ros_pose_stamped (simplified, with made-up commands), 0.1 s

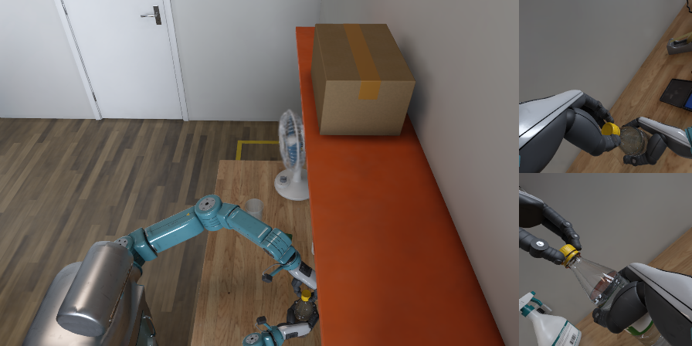R 662 164 110, 34 94 0, 94 -34 0, 18, tips 16 28 122, 21 63 123, 4 60 122. L 651 134 216, 0 0 -100, -96 28 0, 22, tips 19 -28 124, 24 -63 125, 5 -65 125. Camera 532 -504 1324, -3 73 -68, 100 3 -1
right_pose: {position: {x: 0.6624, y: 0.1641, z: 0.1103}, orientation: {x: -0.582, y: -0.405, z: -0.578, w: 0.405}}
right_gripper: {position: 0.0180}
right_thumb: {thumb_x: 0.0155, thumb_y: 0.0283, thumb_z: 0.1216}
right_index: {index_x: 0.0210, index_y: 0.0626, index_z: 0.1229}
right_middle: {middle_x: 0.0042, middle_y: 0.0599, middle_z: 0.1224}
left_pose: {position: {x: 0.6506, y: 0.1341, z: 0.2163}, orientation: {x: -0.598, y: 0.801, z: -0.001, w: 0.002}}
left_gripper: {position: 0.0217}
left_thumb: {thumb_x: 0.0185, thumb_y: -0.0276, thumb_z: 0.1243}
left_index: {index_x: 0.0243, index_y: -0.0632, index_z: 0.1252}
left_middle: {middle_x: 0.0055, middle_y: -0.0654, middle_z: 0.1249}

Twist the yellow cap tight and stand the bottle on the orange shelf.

right_pose: {position: {x: 0.6622, y: 0.1639, z: 0.1098}, orientation: {x: -0.580, y: -0.405, z: -0.579, w: 0.406}}
right_gripper: {position: 0.0032}
right_thumb: {thumb_x: 0.0169, thumb_y: 0.0416, thumb_z: 0.1183}
right_index: {index_x: 0.0204, index_y: 0.0515, index_z: 0.1199}
left_pose: {position: {x: 0.6511, y: 0.1349, z: 0.2162}, orientation: {x: -0.595, y: 0.803, z: -0.001, w: 0.002}}
left_gripper: {position: 0.0070}
left_thumb: {thumb_x: 0.0169, thumb_y: -0.0529, thumb_z: 0.1152}
left_index: {index_x: 0.0223, index_y: -0.0517, index_z: 0.1214}
left_middle: {middle_x: 0.0054, middle_y: -0.0533, middle_z: 0.1201}
